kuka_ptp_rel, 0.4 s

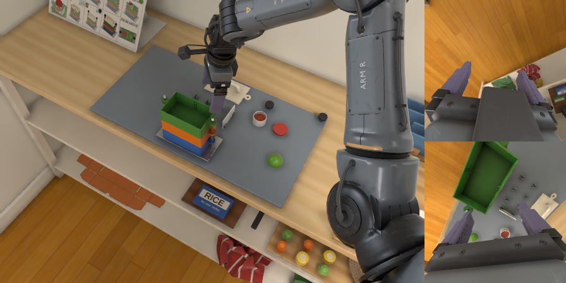R joints 19 137 -78 101 -23 34 -88, 127 -736 1030, 14 -3 -99, -13 -99 1, 92. L joints 20 -6 -56 93 37 -113 21, 385 -76 833, 0 0 -100, 0 -100 0, 94. Torso joints 418. Base. Camera 360 -93 1794, -20 -53 -82, -95 32 2

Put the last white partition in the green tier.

R: PTP_REL {A1 -11.03, A2 -3.13, A3 -5.73, A4 -4.98, A5 10.33, A6 3.49, A7 -35.07}
R: GRIP(30.2)
